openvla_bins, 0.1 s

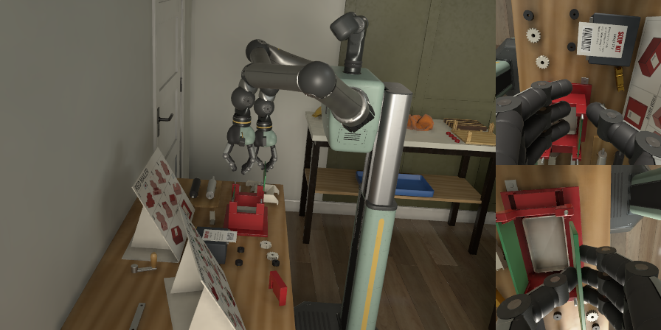R 66 3 1952, 3 94 35, 100 -1 -4, 0, tips 0 -8 144, 23 7 146, 0 8 146, -23 7 146. L -28 7 1686, -6 93 36, -100 -7 1, 14, tips 0 17 145, 23 -15 146, 0 -15 146, -23 -15 146. Base. Camera 909, 6 -93 -35

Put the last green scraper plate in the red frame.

125 129 128 128 128 128 0 128 128 128 128 128 128 128 128 128 128 128 128 125 129 128 128 128 127 29 128 128 128 128 128 128 128 128 128 128 128 128 129 128 128
